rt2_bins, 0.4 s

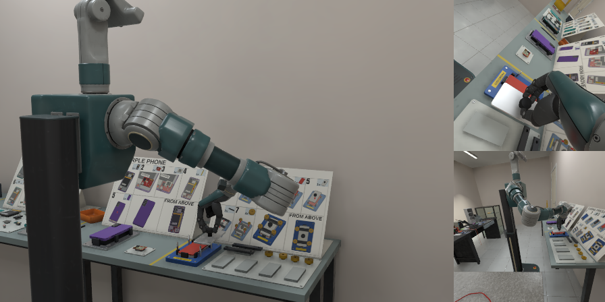R 439 -95 97, 0 -1 -100, -9 100 -1, 17, tips 15 30 124, 24 63 126, 6 60 125, -10 42 56, -22 42 51. Base. Camera -778 -863 561, 86 50 -14, 50 -87 0

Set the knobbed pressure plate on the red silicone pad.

0 126 166 107 128 128 128 250 128 128 128 128 128 128 128 128 128 128 128 128 128 128 128 128 128 128
